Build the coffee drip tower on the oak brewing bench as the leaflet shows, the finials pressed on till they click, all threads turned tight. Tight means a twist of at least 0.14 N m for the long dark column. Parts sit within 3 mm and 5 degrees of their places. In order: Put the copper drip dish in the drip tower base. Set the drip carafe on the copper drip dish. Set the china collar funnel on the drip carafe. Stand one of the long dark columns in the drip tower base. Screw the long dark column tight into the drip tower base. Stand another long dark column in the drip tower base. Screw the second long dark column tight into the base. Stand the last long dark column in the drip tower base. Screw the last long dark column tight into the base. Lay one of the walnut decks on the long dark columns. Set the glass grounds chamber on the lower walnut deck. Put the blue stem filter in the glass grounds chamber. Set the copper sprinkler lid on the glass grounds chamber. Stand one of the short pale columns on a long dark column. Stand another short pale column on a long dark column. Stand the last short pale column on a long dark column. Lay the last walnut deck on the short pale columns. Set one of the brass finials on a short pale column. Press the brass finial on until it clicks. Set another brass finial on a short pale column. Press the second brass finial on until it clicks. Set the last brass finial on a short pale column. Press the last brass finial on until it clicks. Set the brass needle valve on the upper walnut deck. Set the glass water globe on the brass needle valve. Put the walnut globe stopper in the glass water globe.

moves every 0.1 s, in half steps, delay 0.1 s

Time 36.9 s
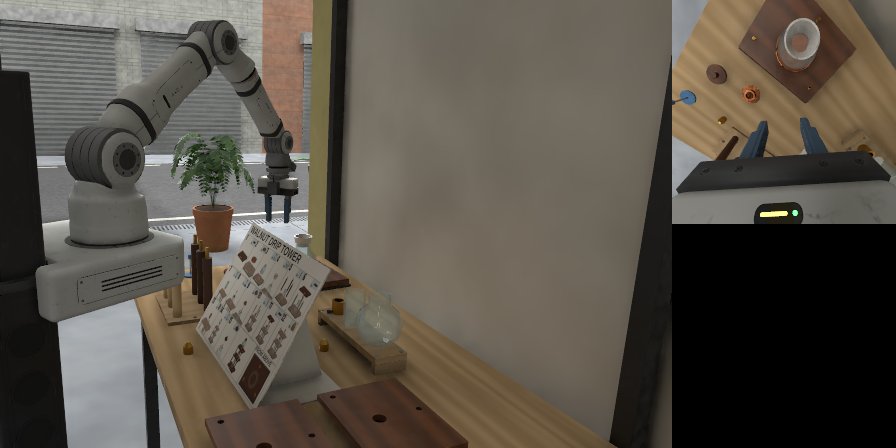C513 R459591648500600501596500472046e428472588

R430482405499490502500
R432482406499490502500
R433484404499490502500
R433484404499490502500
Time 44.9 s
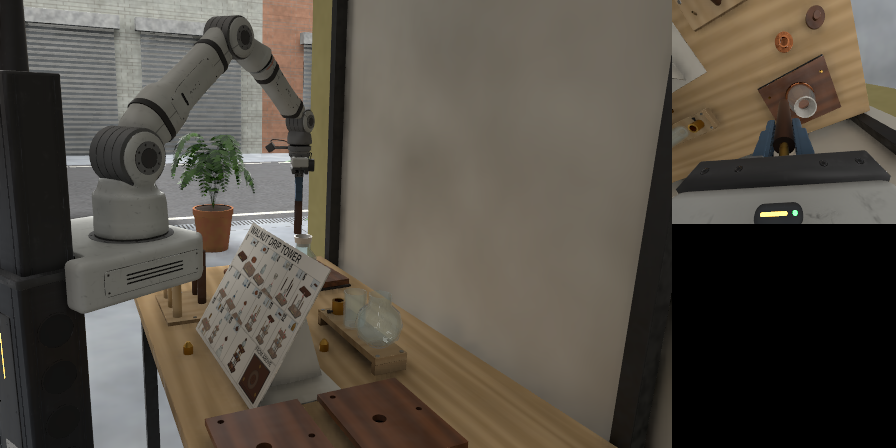C513 R479575666500600500474500597023e438471596

R574512579501426498500
R571530572502434501500
R554560557502452501500
R535584538503470499500
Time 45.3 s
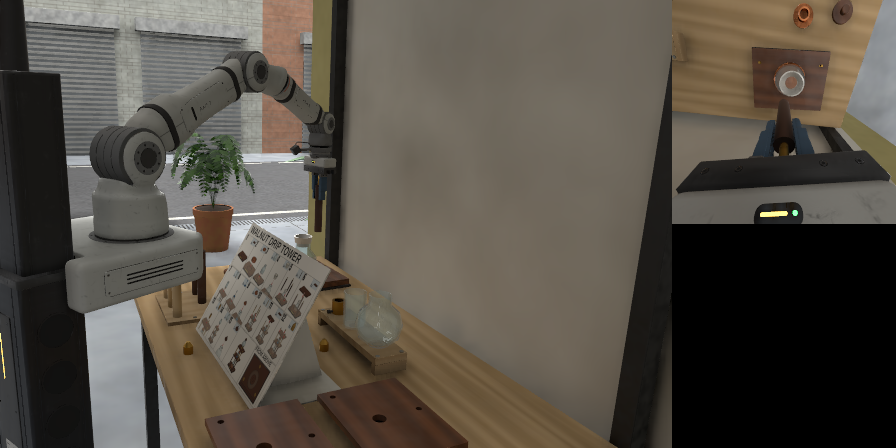C513 R491579679500600500436500577023e444487603

R516592519
R506584506501496498500
R501564498
R498544499
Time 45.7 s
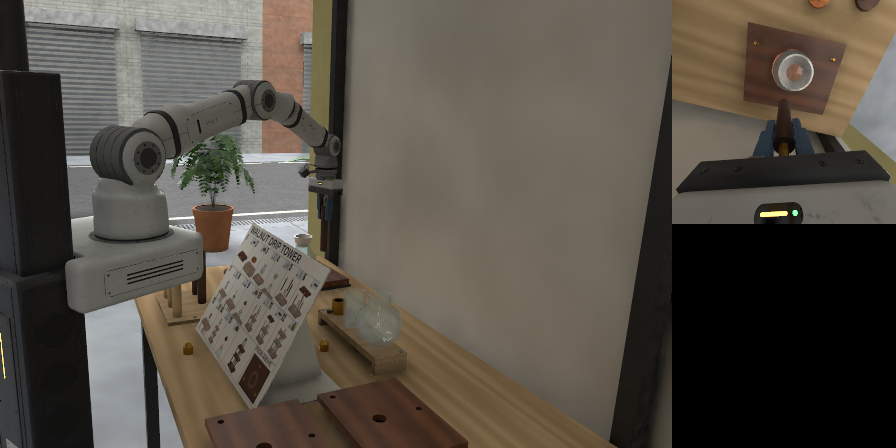C513 R495598683500600500429500571023e449506609

R498520499
hold
hold
R500498500
hold
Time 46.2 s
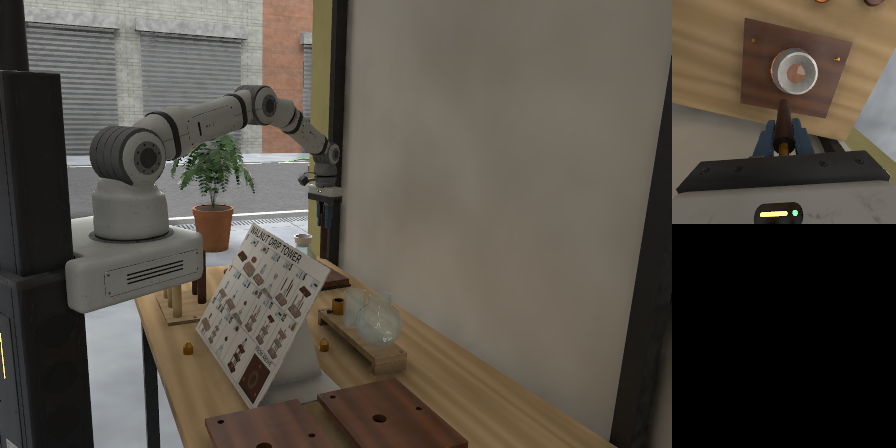C513 R495601683501600500429500571023e449507609

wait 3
R502502501
R502506504
R502510504
R502510504
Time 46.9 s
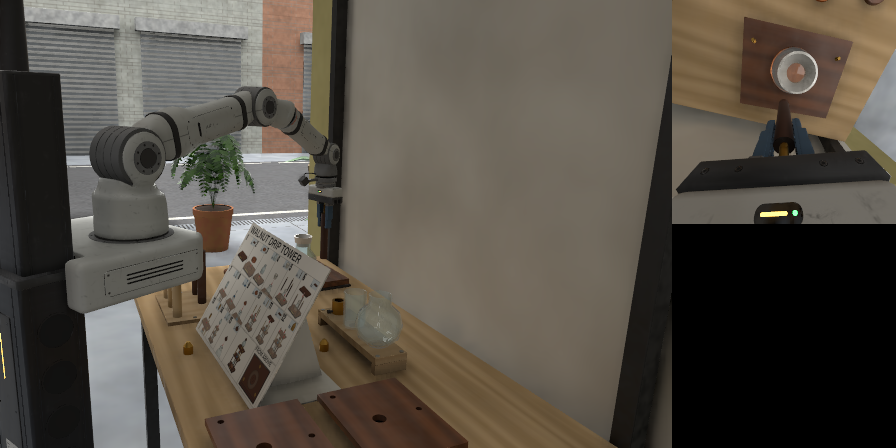C513 R495602683501600500429500571023e449509610

R502510504
R502508504
R502508504
R502508504
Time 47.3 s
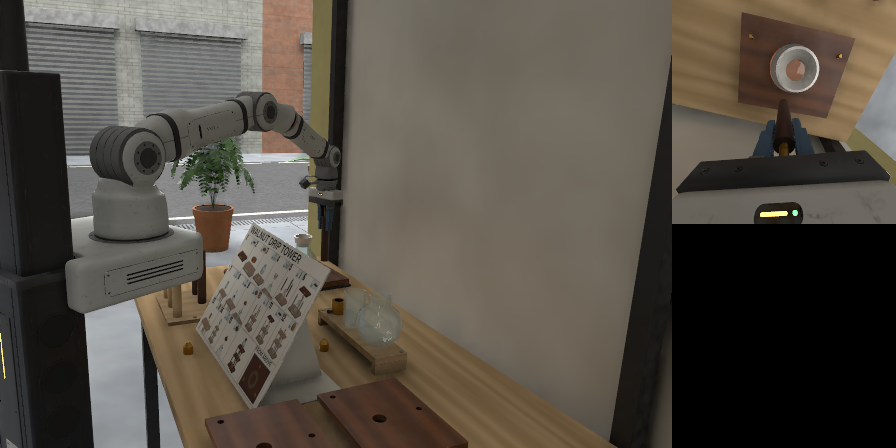C513 R496604684501600500429500571023e450511610

R502508504
R502508504
R501508503
R501510503
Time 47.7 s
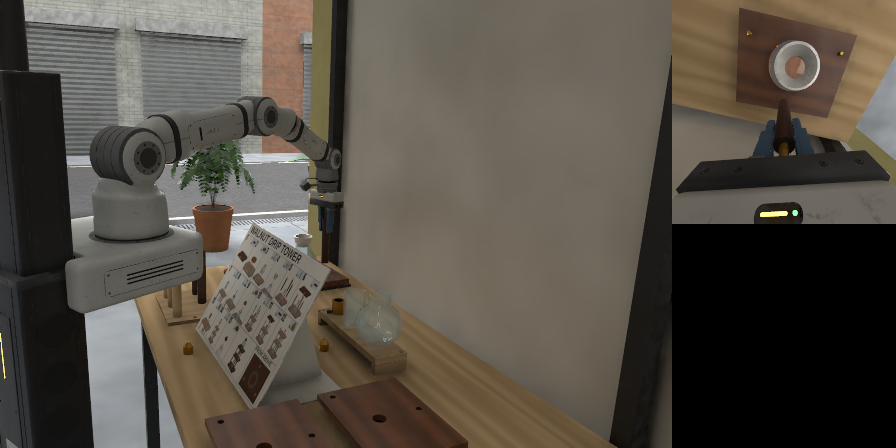C513 R496606685501600500429500571023e450515611

R501510503
R500510500
R500510500
R500510500
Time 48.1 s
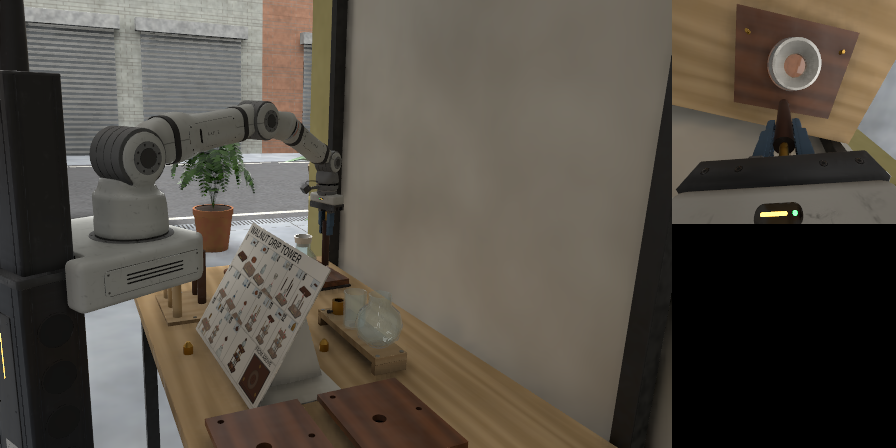C513 R496608685501600500429500571023e450517611

R500510500
R500508500
R500498500
hold
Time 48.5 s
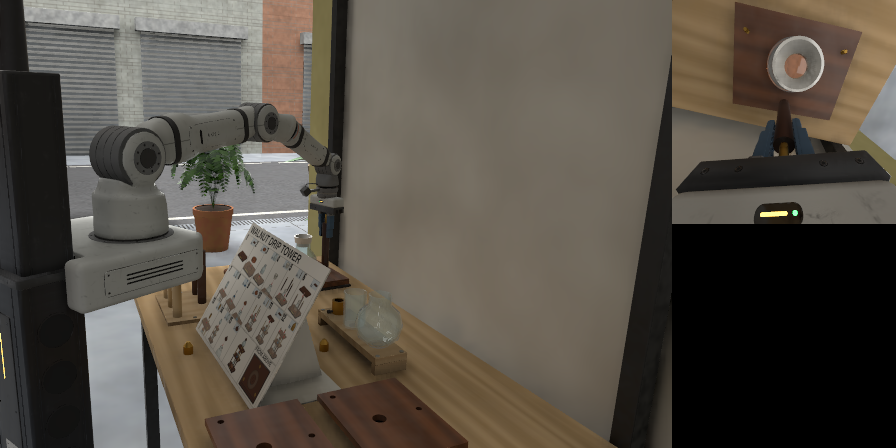C513 R496610685500600500429500571023e450518611

hold
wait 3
R500498500500500500504
hold
R499500502
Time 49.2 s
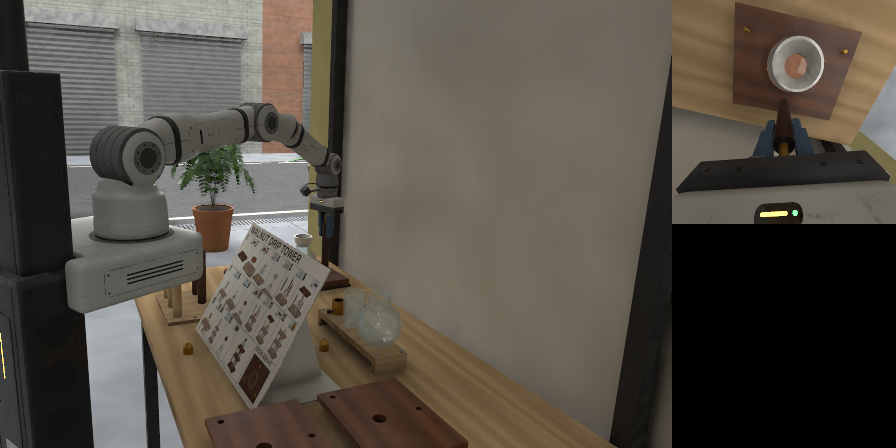C513 R496610685500600500429500571023e450517611

R499500502500530500500
R499500502500574500500
R499500502500606500500
R499500502500618500500
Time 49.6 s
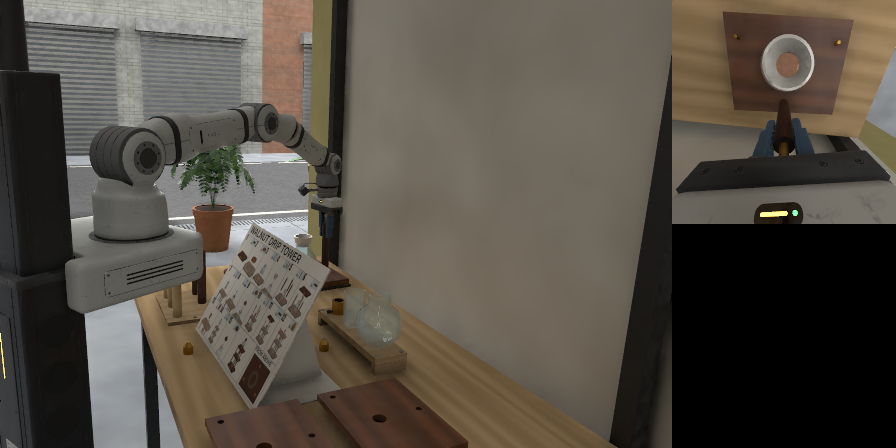C513 R496610685500600500456500590023e450518611

R499500502500620500500
R499500502500620500500
R499500502500618500500
R500500500501618498500
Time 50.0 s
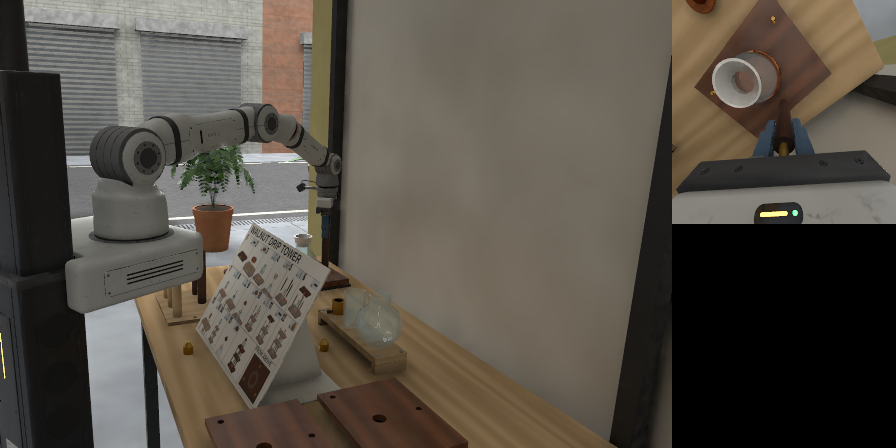C513 R496610685500600500537500593023e450518611

R500500500501620498500
R500500500500620500500
R500500500500618500500
R500500500500618500500
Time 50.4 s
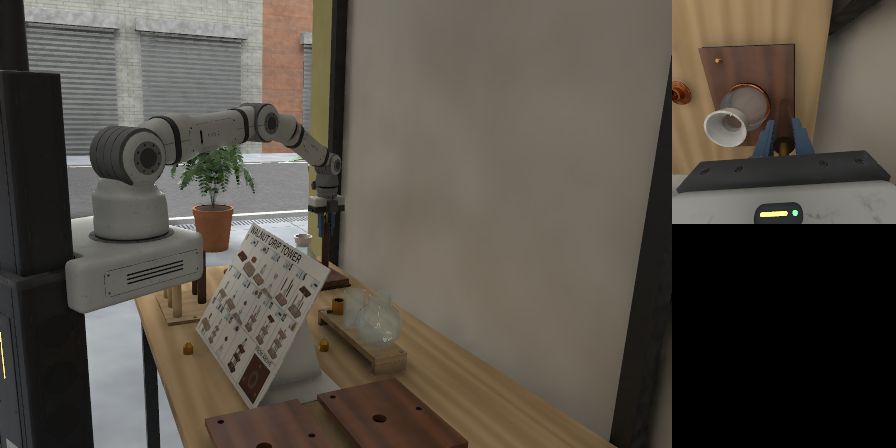C513 R496610685500600500590499544023e450518611

R500498500500618500500
R500498500500618500500
R500498500500618500500
R500498500500618500500
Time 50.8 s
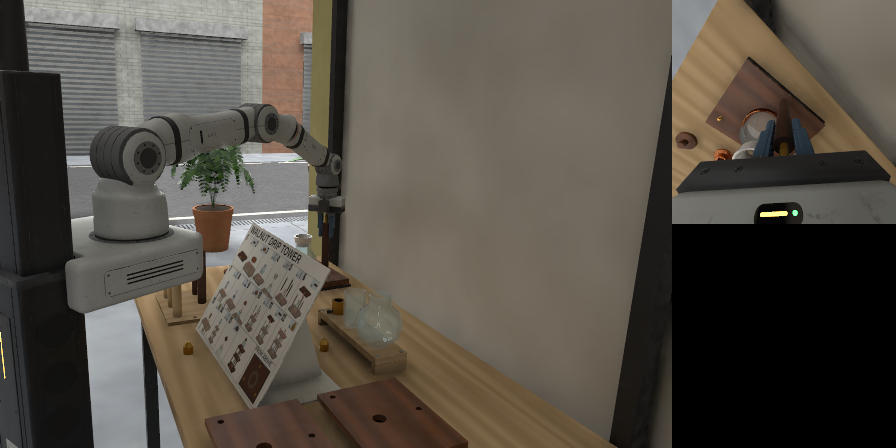C513 R496610685500600500593500463023e450518611

R497498501500618500500
R497498501500618500500
R497498501500618500500
R497498501500618500500
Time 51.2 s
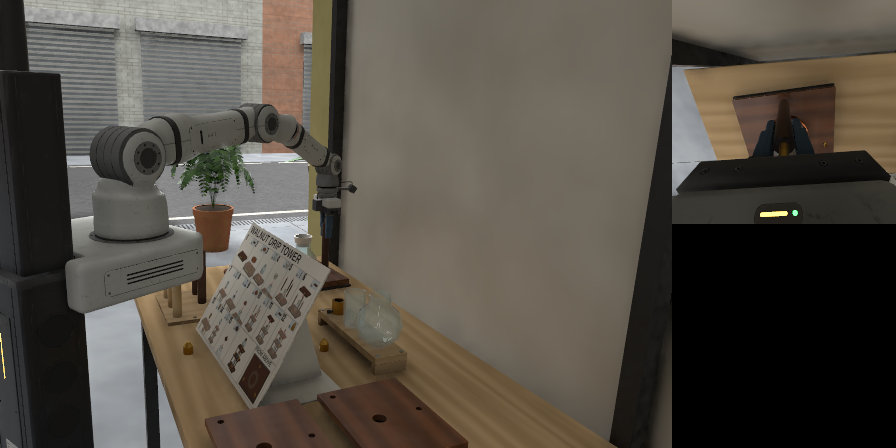C513 R496610685500600500525500403023e450518611

R499498502500618500500
R499498502500618500500
R499498502501618498500
R499498502501618498500
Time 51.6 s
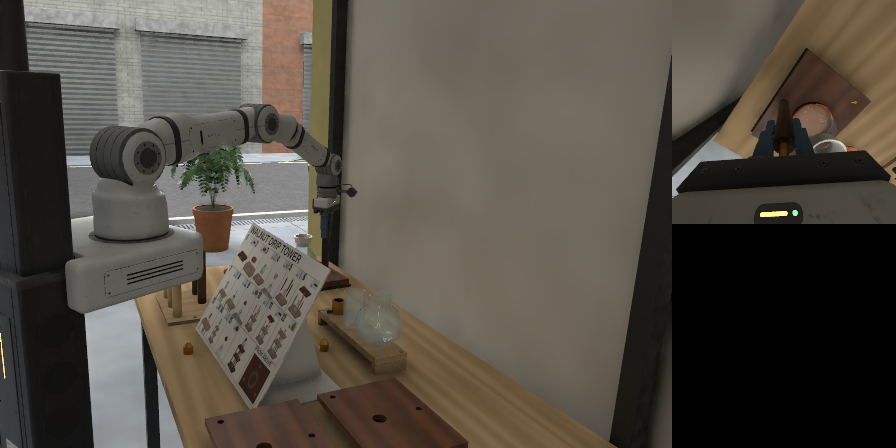C513 R496610685500600500454500411023e450518611

R499498502500618500500
R499498502500618500500
R499498502500618500500
R499498502500618500510
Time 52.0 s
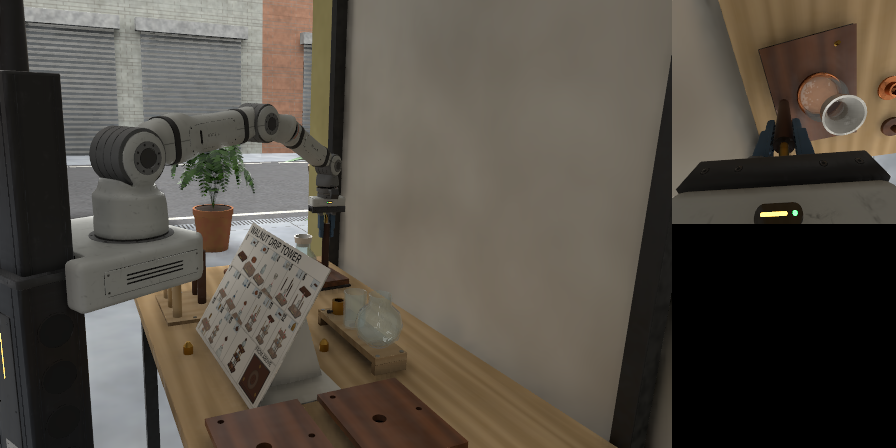C513 R496610685500600500401500485023e450518611

R499498502500588500508
R499498502500544500500
hold
hold
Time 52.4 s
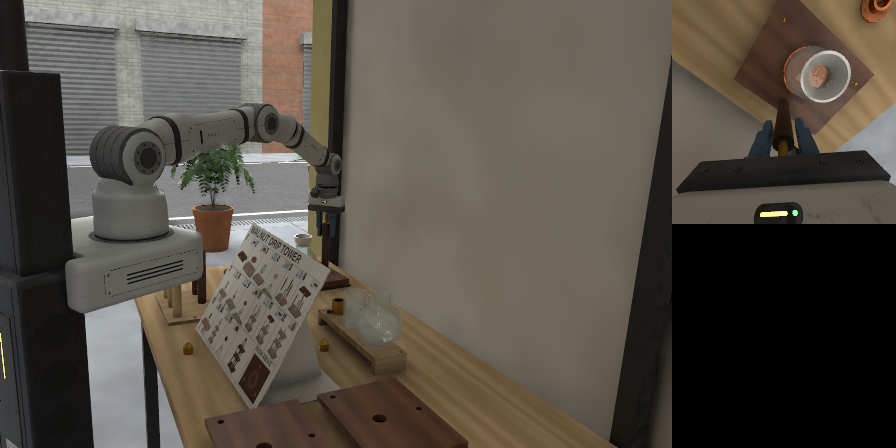C513 R496610685500600501406500534031e450518611

R500500500500470500500
R500500500500426500500
R500500500500394500500
R499500497500382500500
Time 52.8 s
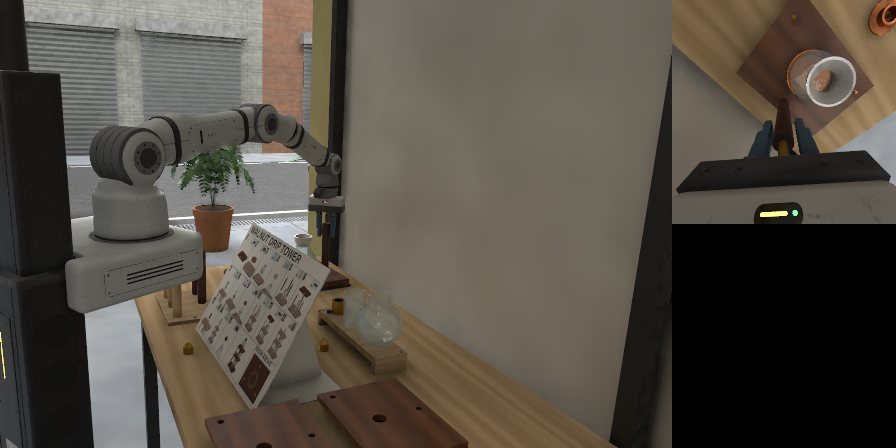C513 R496610686500600501400500503031e450518611

R499500497500382500500
R500498500500382500500
R500498500500382500500
R500500500500382500500
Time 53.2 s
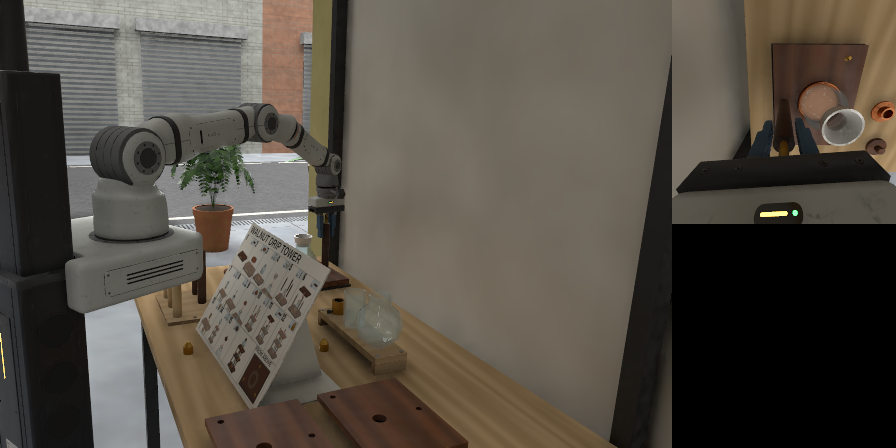C513 R496610685501600501431501427031e450518611

R500500500500382500500
R500500500500382500500
R498498499500382500500
R498498499500382500500
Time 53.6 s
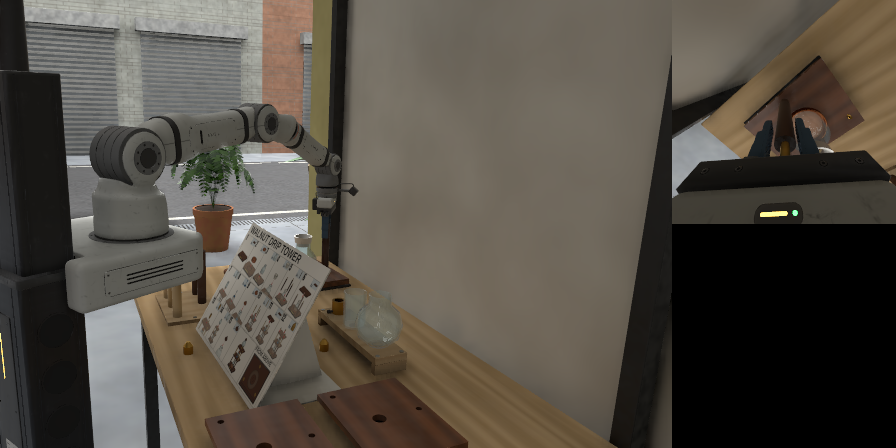C513 R496610686500600501508501400031e450518611

R500498500498382499500
R500500500498382499500
R500500500500382500500
R501500498500382500500
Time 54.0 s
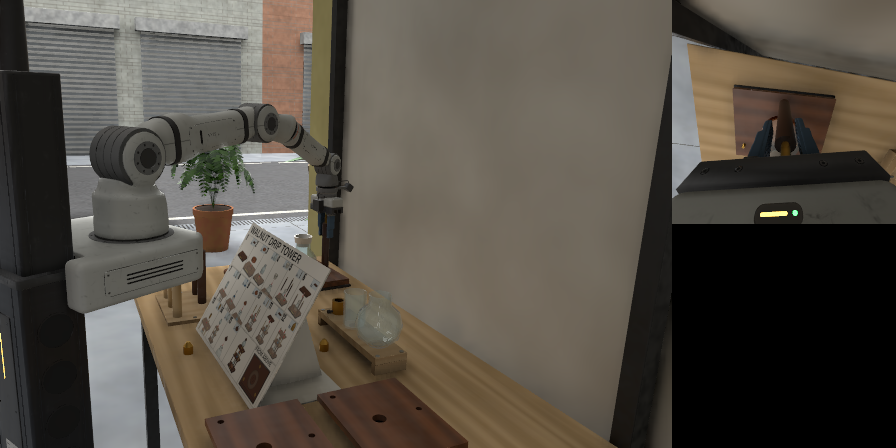C513 R496610686501600500572500431031e450518611

R501498498500382500500
R500500500500382500500
R500500500500382500500
R498500499498382499500
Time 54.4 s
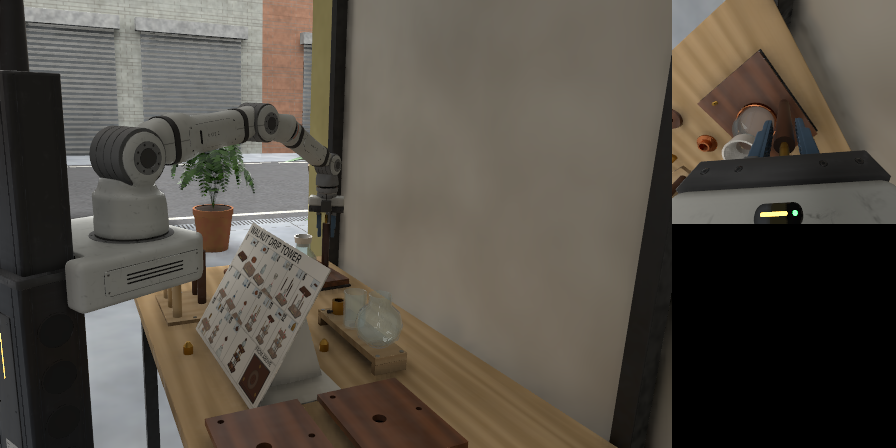C513 R496610686501600501600499508031e450518611

R498498499498382499500
R500498500500380500500
R500498500500380500500
R500500500500382500500
